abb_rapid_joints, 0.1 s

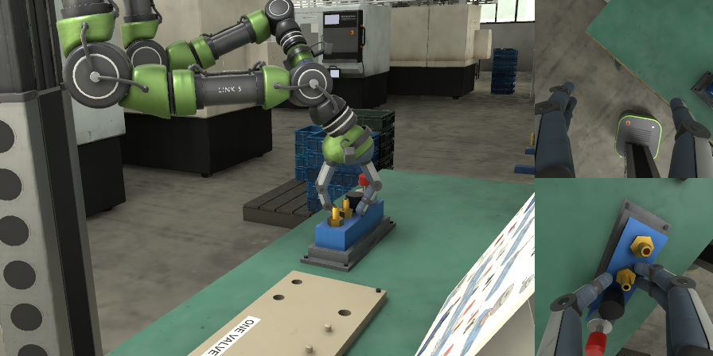R joints -9 -1 92 -8 -52 -167, 519 -163 81, 0 0 -100, -100 1 0, 30, tips 0 -25 145, 12 23 147, -12 23 147. L joints 12 -4 116 40 -94 84, 507 236 219, 37 7 -93, 8 -100 -4, 126, tips 0 75 145, 12 -74 147, -12 -74 147. Torso joints 831. Base. Camera 376 -1107 397, 0 97 -26, 100 -1 -3
T_ROB_R: MoveAbsJ [-9.1,-1.4,92.3,-8.1,-51.6,-167.4], vmax, fine, tool0;
T_ROB_R: g_MoveTo 30.4;
T_ROB_R: Set_thumb [0.0,-24.5,145.3];
T_ROB_R: Set_index [11.5,22.9,146.9];
T_ROB_R: Set_middle [-11.5,23.0,146.7];
T_ROB_L: MoveAbsJ [11.7,-4.0,116.0,40.1,-94.5,84.2], vmax, fine, tool0;
T_ROB_L: g_MoveTo 126.1;
T_ROB_L: Set_thumb [0.0,75.2,145.4];
T_ROB_L: Set_index [11.5,-74.1,146.5];
T_ROB_L: Set_middle [-11.5,-74.1,146.5];
Set_torso [831.5];
Set_base [0.0,0.0,0.0];

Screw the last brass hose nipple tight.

T_ROB_R: MoveAbsJ [-9.2,-1.6,92.2,-8.2,-51.4,-167.2], vmax, fine, tool0;
T_ROB_R: g_MoveTo 30.6;
T_ROB_R: Set_thumb [0.0,-24.6,145.2];
T_ROB_R: Set_index [11.5,23.0,146.9];
T_ROB_R: Set_middle [-11.5,22.7,146.8];
Set_base [-0.1,-0.1,0.0];
